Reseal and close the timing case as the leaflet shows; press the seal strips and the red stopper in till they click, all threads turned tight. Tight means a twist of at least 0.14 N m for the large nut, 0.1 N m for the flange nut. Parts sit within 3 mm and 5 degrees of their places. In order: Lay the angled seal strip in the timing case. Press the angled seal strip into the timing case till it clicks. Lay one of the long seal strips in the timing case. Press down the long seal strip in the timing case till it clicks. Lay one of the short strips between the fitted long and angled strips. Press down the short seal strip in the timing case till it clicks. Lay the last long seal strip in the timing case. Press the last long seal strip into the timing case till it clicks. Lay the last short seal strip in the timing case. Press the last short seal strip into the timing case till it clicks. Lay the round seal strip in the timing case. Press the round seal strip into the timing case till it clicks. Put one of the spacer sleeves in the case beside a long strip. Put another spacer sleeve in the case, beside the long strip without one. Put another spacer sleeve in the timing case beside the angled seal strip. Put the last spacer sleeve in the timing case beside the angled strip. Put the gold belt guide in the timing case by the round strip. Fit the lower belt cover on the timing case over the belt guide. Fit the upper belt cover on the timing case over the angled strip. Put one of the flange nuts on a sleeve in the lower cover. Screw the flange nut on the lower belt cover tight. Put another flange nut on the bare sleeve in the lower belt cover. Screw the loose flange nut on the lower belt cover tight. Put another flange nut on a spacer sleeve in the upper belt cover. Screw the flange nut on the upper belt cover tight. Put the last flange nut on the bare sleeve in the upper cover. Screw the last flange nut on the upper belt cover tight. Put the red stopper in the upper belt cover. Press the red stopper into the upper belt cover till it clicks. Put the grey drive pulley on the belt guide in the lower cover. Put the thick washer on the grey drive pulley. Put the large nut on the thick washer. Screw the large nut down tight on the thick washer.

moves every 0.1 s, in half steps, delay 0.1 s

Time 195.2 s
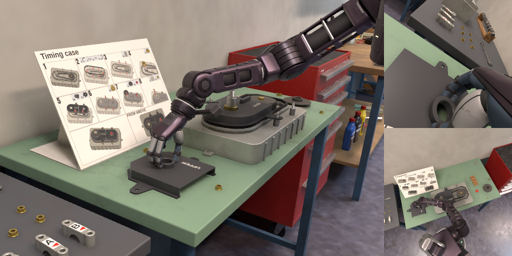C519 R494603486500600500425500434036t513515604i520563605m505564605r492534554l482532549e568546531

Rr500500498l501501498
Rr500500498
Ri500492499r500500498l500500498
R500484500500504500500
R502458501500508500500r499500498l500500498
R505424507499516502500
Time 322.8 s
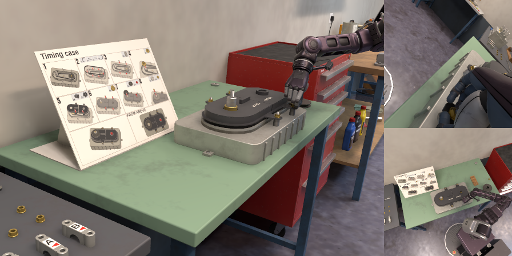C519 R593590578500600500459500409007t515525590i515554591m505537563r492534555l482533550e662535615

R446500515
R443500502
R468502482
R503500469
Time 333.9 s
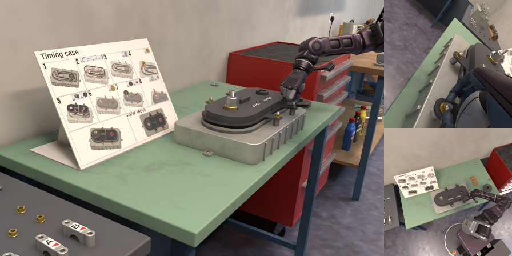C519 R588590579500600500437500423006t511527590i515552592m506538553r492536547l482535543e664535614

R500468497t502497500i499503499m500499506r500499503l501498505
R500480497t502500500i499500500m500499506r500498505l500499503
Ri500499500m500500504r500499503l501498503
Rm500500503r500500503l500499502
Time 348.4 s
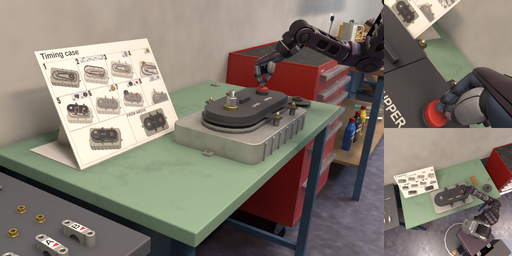C519 R565577594500600500404500528000t512541602i520540605m502538603r491536547l482535543e651551603

R527486536t502506497i499498499m502500499r500500501l500499501e535450542
R546490564t500486502i502514502m503514502r500499503l501498502e564422558
R559506583t500469502i503527502m502529502r500498507l501497505e580416551
R567520592t499466502i501526501m500529502r500499504l501499506e586422535
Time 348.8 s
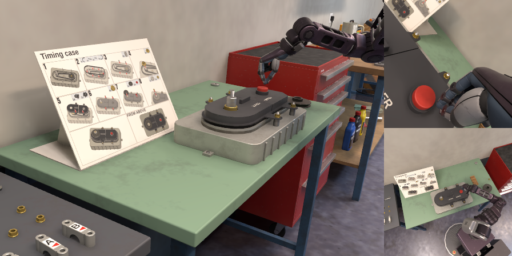C519 R571576602500600500404500528000t513536603i521548606m504546604r492535549l482534544e657543609

R568526596i499518499m501520500l500500504e580430523
R567528595r500500502l500500502
R567530595t501497500i498502499l500500501
R567532595
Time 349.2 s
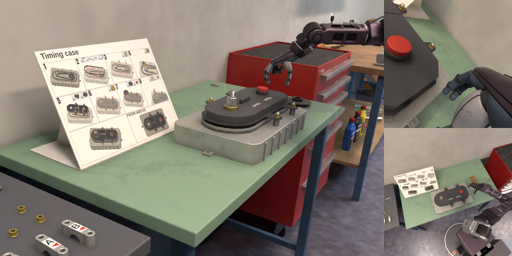C519 R584581620500600500404500528052t512507604i521571606m505571605r492534554l482533549e671530615

R567534595r500500501
R567534595r500500501
R565536593
R565536593
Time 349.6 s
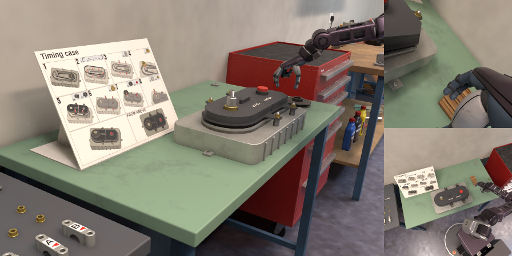C519 R596587639500600500404500528053t513507604i520571606m506572605r492534555l482533550e679521616

R564538592
R565538591
R560538587
R550534568
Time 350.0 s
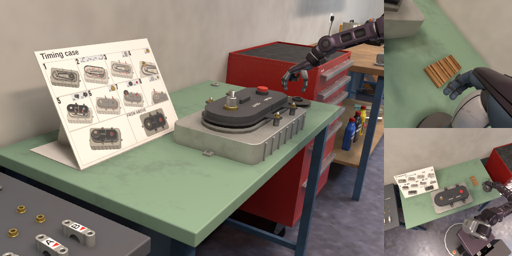C519 R609594657500600500404500528053t513507604i520571606m506572605r492534555l482533550e679520616

R536528548
R519518524
R508508509
R500500500
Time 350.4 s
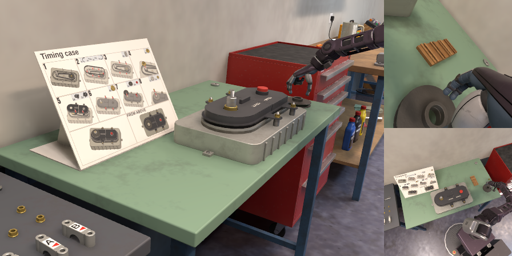C519 R615599665500600500404500528053t513507604i520571606m506572605r492534555l482533550e676528614

hold
hold
hold
hold
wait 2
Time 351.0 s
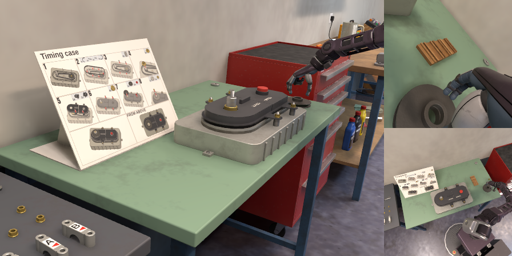C519 R615599665500600500404500528053t513507604i520571606m506572605r492534555l482533550e676528614

R497512497
R498524499
R498530499
R498524499
hold
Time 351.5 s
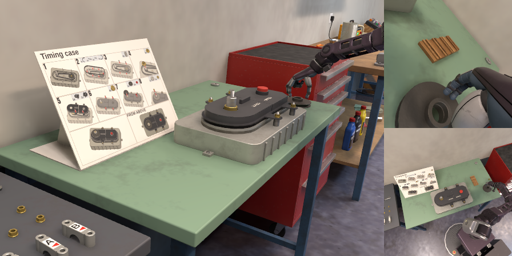C519 R615603666500600500404500528053t513507604i520571606m506572605r492534555l482533550e674531613

R498504496
R500500497500502500500
hold
hold
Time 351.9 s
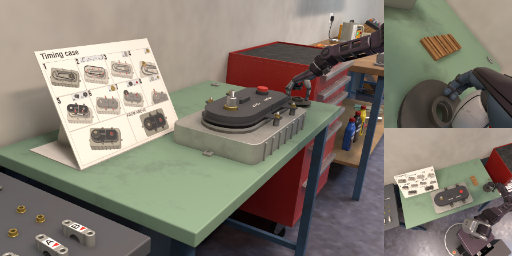C519 R615605665500600500404500528053t513507604i520571606m506572605r492534555l482533550e673532613

hold
Rt500505500i500496500m500495500
R498500499
Rt500505500i500496500m500495500
Rt500504500i500495500m500495500
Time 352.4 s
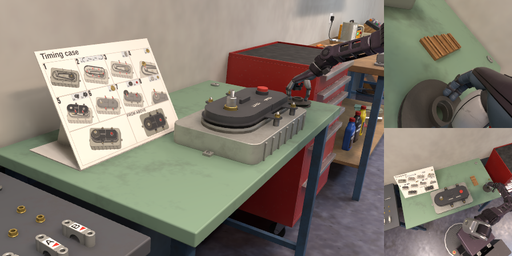C519 R615605666500600500404500529046t513510604i520568606m506568605r492534555l482533550e673532613

R500498497t500504500i500495500m500495500
Rt500504500i500494500m500495500
Rt500499500i500497500m500499500
Rt501514497i500492498m499493497r500500499l500500499
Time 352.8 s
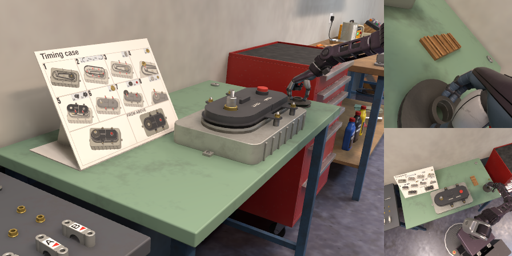C519 R615605666500600500404500529038t513513605i520563606m506564606r492534555l482533550e673532613

Rt502530491i499485496m499485495r500500497l501500498
Rt504540484i498479494m499480492
Rt502532490i498484496m500484495r500500498l501500498
Rt501528491i498485496m500486495r500500498l501500498
Rt501527492i498486496r500500498
Rt502531490i498484496m500485495r500500498l500500498
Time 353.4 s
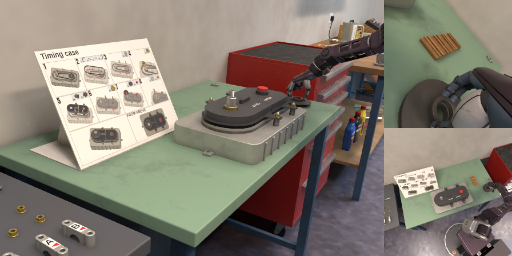C519 R615605666500600500404500529034t514516604i520562605m505563605r492534551l483533547e673532613

Rt501529490r500500498l500500498
Rt501527492i499486497m500486496r500500498
Rt501531490i498484496m500485495r500501498l500501498
Rt502534487i498482495m499483494e495518491
Rt502537485i498479494m499481493e493534481
Rr500501499l500501499e489544475
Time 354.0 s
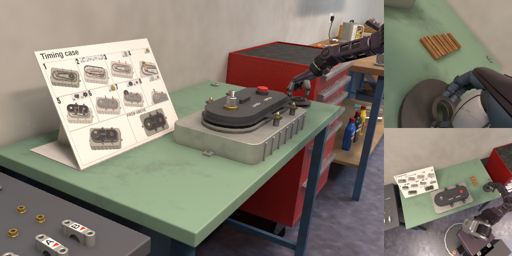C519 R615605666500600500404500529034t514516604i520562605m505563605r492535548l482534544e673533612

Rt501530489i498483495m500484494e486544476
Rt501526492i497486496m500486495
Rr499501499l500501500
hold
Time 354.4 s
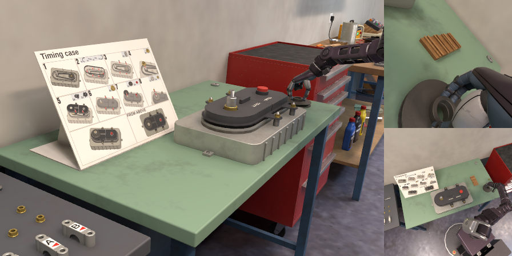C519 R615605666500600500404500529034t513516604i520562605m505563605r492535547l482535543e671540608

hold
R497470495500498500500
R492440488500494500500
R480410471502492501500t502529491i499485496
R471406447500490500500t503524490i499486496m500486495e541468503
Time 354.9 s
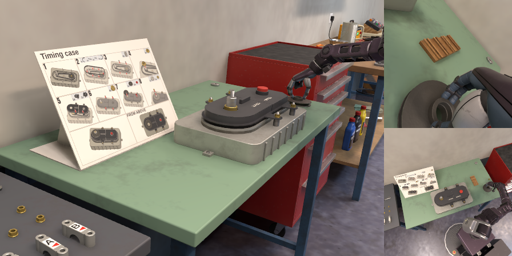C519 R614601665500600500404500527018t513526602i519555604m505557603r491536547l482535543e673538608

R456414427500488500500t502513495i500490498m500490498
R447426422500488500500t498486508i502504504m501504506r501498509l501497507
R461456444t498487508i501503503m501504506
R482482472t498491505i500500501m500501503
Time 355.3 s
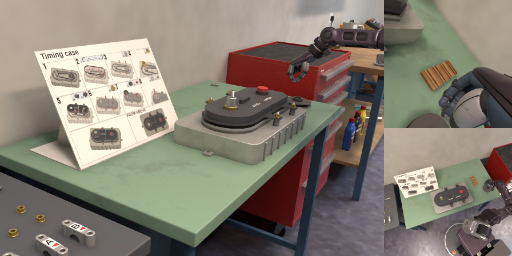C519 R607584654500600501402500520000t514541599i519548604m505546602r491535549l482534544e681533609

Rt500501501i500496500m500496500l500500502
R501500498497500500500t500505500i500495500m500495500
Ri500496500m500495500
Rt500503500i500495500m500496500
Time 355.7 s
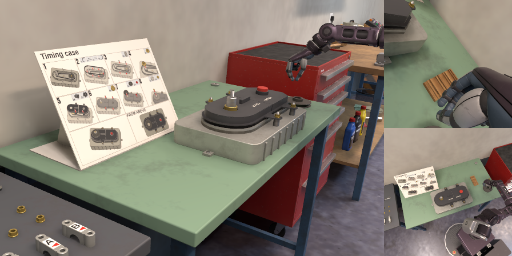C519 R605582651500600500402500519000t513534604i520547605m505546605r492534556l482533550e681532609

Rt501507498i499496499m500496498
R507510514500502500500t501502499i500502500m500502499
R519528534500506500500t500487501i501514501m500515501
R532550555500508500500t500474501i501524501m500524501
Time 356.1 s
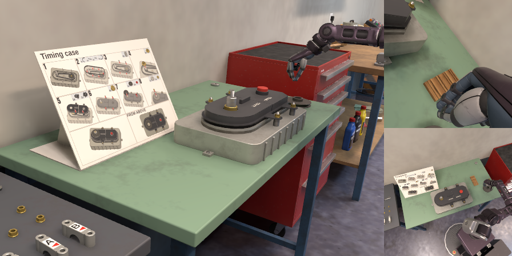C519 R606583651500600500402500520000t513536604i520544605m506544605r492534556l482533550e681532609

R540568565501510498500t500473500i500523500m500524500
R539572559503510500500t500483499
R531562544503510500500
R519540524
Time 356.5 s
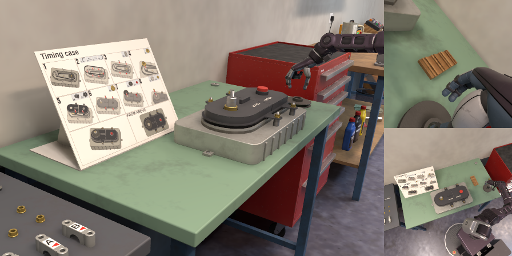C519 R612594662500600499403500525048t513510605i520569606m506570606r492534556l482533550e676536609

R508518509
hold
hold
R498512499
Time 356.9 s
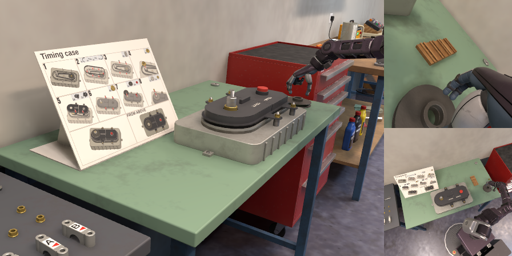C519 R615599666500600500404500528052t513507604i520571606m506572605r492534556l482533550e674538608

R498526499
R498534499
R498526499
R500514497
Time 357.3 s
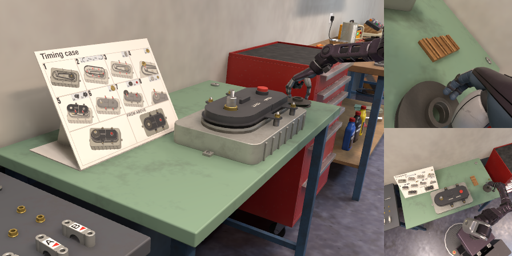C519 R615604666500600500404500528052t513507604i520571606m506572605r492534556l482533550e672540608

R500504497500502500500
hold
hold
Rt500506500i500496500m500495500
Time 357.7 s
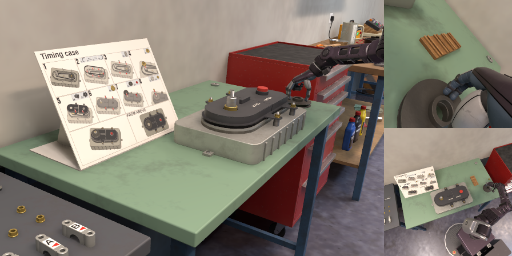C519 R615605666500600500404500529052t513507604i520571606m506572605r492534556l482533550e671541608

R498500499
Rt500505500i500496500m500495500
Rt500504500i500495500m500495500
R500500497t500504500i500494500m500495500
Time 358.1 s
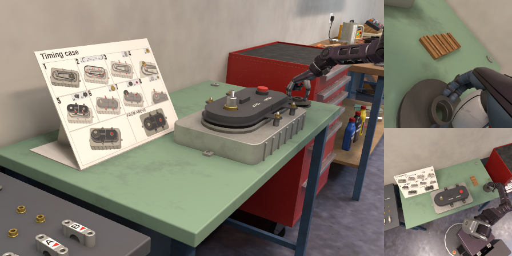C519 R615605666500600500404500529042t513512604i520567606m506566605r492534556l482533550e671541608

Rt500499500i500494500m500495500
Ri500493500m500499500
Rt500501500i500498500
Rt501518497i499491498m499492498r499500499l500500499
Rt502533490i498484495m499485494r499500497l500500498
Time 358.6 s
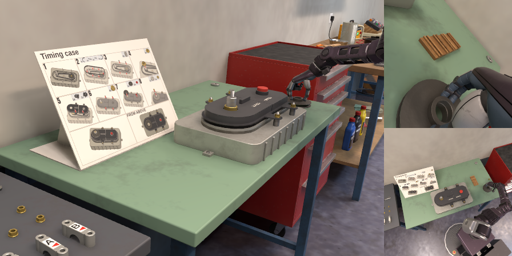C519 R615605666500600500404500529038t513512605i520562606m506563606r492534556l482533550e671541608

Rt504540484i497478493m499480492l501500498
Rt503536487i498480494m500482493r500500498l501500498
Rt502529491i498484495m500485495r500500498l501501498
Rt502527491m500486495r500500498
Rt502531489i498483495m499484494r500500498l500500498
R500496497t503537486i498480494m499481493r500500498l500500498
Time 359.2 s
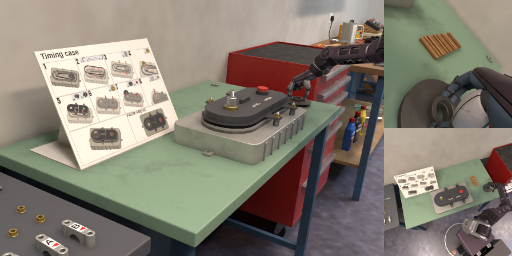C519 R615605666500600500404500529034t513515604i520561605m505562605r491534551l483533546e671541608

R500490497t502535486i498481494m500482493r500500498
R500484497t501527492i498485496m500486495r500501498l500500498
R498474499t502531489i497483495m500484494r500501498l500501498
R498470499t503535487i497481494m499482493r500501498
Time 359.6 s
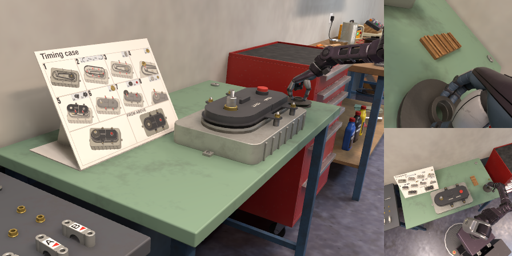C519 R615605666500600500404501529034t513515604i521561605m505562605r492535549l482533544e671541607

Rt504538484i497479493m499480492
R498482496r500501499l500501500
hold
hold
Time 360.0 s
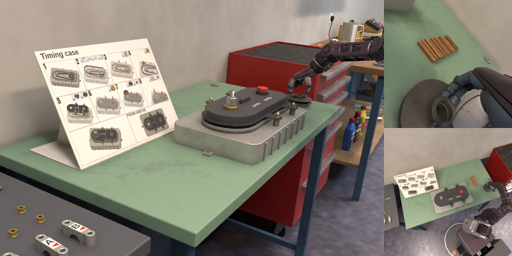C519 R615602666500600500404500529033t513516604i521561605m504562605r492536547l482535543e673540608

R495468488500496500500
R486442476500494500500
R470422452500492500500
R458422431500490500500
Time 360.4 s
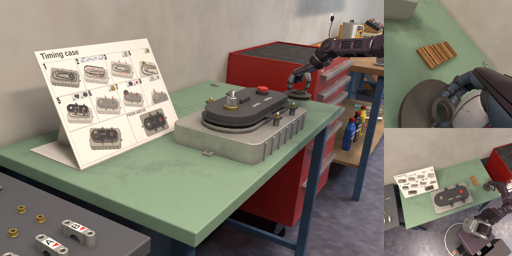C519 R613596664500600500403500526033t513516604i521561605m504562605r492536547l482535543e675538608

R447426414500488500500
R442432410500488500500
R439440408500488500500
R437446406499488502500
